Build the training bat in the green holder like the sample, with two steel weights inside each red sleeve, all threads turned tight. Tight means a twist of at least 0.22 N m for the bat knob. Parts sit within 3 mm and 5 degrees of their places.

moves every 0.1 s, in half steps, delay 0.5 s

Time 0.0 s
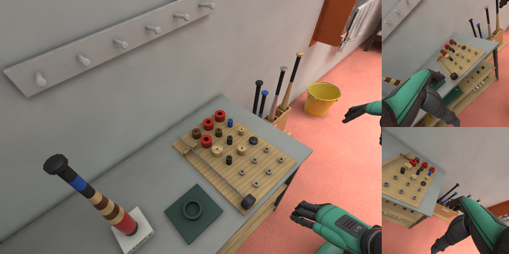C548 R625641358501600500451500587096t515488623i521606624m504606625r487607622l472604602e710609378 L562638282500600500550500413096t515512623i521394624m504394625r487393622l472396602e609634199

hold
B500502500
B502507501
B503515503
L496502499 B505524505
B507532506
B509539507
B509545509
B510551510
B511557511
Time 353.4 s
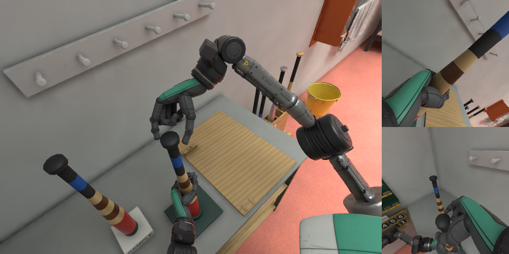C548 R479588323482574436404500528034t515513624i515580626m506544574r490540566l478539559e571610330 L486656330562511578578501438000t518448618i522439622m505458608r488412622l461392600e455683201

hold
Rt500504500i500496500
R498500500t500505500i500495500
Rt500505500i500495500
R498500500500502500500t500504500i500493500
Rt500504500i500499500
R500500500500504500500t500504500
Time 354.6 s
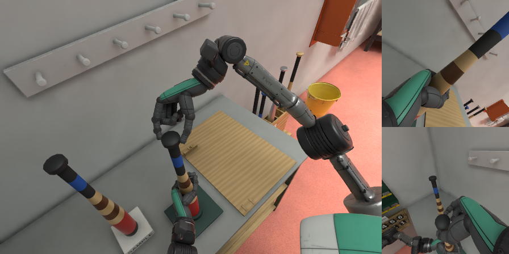C548 R479588323480574436404500530026t515519625i515576626m506544574r490540566l478539559e572610330 L486656330562511578578501438000t518448618i522439622m505458608r488412622l461392600e455683201

R503500495500538502500t504532489i503464486m500500497r500500497l501501498
R502498498500524502500t503534488i497462484m500500497r500500497l500500498
Rt508532488m500500497l500500498
Rt512532488i498466485m500500497r500501497l500500498
Rt514533488m500500497l500501498
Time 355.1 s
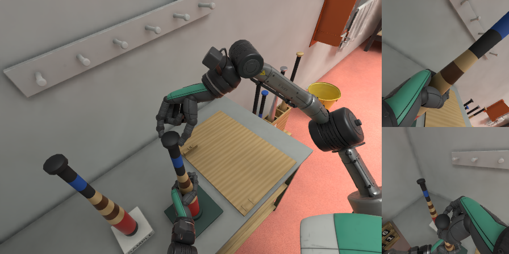C548 R479588323461574446420501560021t516522624i523573626m507544570r490540562l479539556e583609335 L486656330562511578578501438000t518448618i522439622m505458608r488412622l461392600e455683201

hold
Rt513534487i499467486m500501498r500501499l500501499
R496510501499508496500e505490495
R498510498499524496500t514535487r499501499l500501499
R499510496499538494500
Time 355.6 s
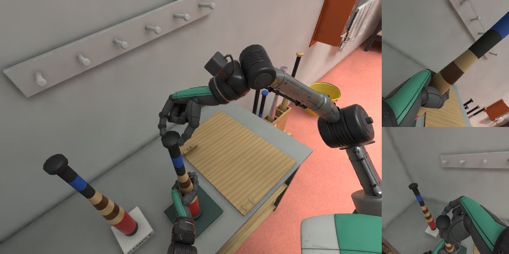C548 R480587323453574451427498568018t511523624i521569625m507544565r490541558l479540552e586608335 L487656330562511578578501438000t518448618i522439622m505458608r488412622l461392600e455683201

R501510494497548494500
R499510494497548494500t514535486r500501499
R497510496497544496500
R498510498497532496500
Rt504531488i501467486
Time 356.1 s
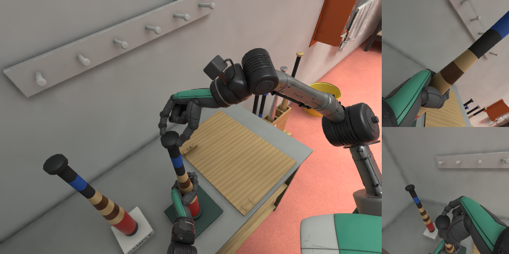C548 R480587323446573459437498578019t513522624i521569625m507545563r490542556l478542551e589605334 L486656330562511578578501438000t518448618i522439622m505458608r488412622l461392600e455683201

R496512499499504494500
R494514499t496531488i502468486
Rt493515494i504479490 Ll499499499
Rt493505498i503485492 Ll498498498
Ll497497498
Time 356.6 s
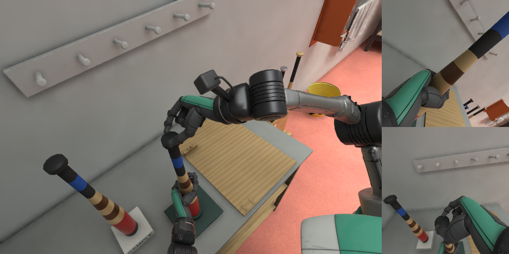C548 R480586323435573477464498593014t524526623i519566625m507545563r490543556l478542551e590599329 L487656330562511578578501438000t518448618i522439622m505458608r488412622l461392600e455683201

Ll497497498
Rt490487508i498513505m500499512r500498510l501497509
Rm500499508r500498508l501498507
Rt490478506i497518504r500499505 L493504507
Rt489465505i498524502m500500502r500500502l500500502
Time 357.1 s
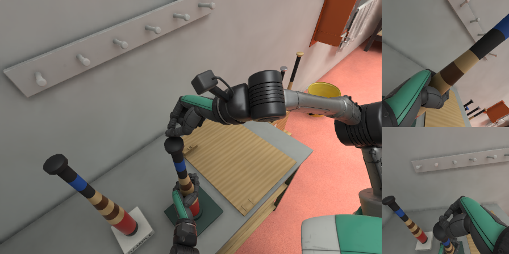C548 R480586323436573477465498594000t526548617i517551621m507545563r490543556l478542551e589599329 L487656329560511579579502439000t518448618i522440622m505459608r488412622l459390598e456685201

Rt487458503i498530500r500500502
Rt485450500i500521499m499500502r500500502
Rt482451497i500508500m499500502l500500501
Rt481460494i500499500
Rt495496499m500500501
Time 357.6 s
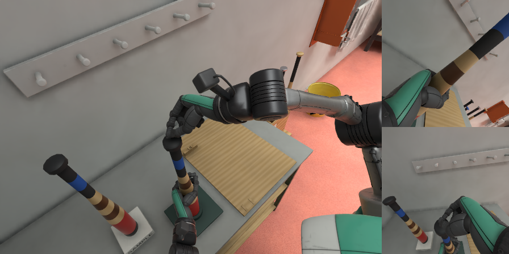C548 R480586323436573477465499594001t525541621i515570626m507544571r490541564l479539558e590598329 L487656329561511579579501439000t518448618i522440622m505459608r488412622l457390597e456684201

Rt504516504i500498500
Rt506519505
Rt504512502
Rt502506501
hold
